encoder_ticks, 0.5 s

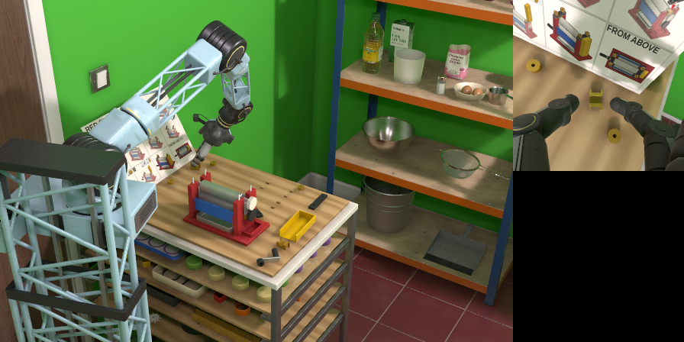R joints 30 64 27 85 14 43 -32, 797 -9 71, 2 56 -83, 99 8 7, 45, tips 0 -41 176, 30 124 157, 0 27 178, -30 119 162. Torso joints 684. Base. Camera -1330 -820 1347, 83 23 -51, 27 -96 0
2391,2774,2352,3020,2204,2540,1678,45,0,-41,176,30,124,157,0,27,178,-30,119,162,684,0,0,2048

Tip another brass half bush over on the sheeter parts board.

2392,2774,2352,3023,2205,2535,1677,24,0,-29,176,30,124,156,0,26,178,-30,125,156,684,0,0,2048
